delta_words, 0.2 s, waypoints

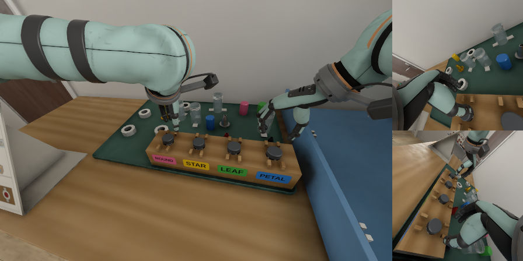R 164 226 245, -1 100 0, -81 0 58, 43, tips 13 12 105, 18 67 106, 3 67 105. L -83 224 308, 0 100 0, 46 0 -89, 42, tips 13 -12 105, 18 -68 106, 3 -67 105. Base. Head 14 21. Camera 1198, -5 64 77, 100 8 0

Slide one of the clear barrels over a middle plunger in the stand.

R right 14 up 2 away 51 cw 13 open 7t500496500i500503500m500503500 L right 28 up 2 away 41 cw 7 open 6t500504500i500497500m500497500 B500500500 E500500
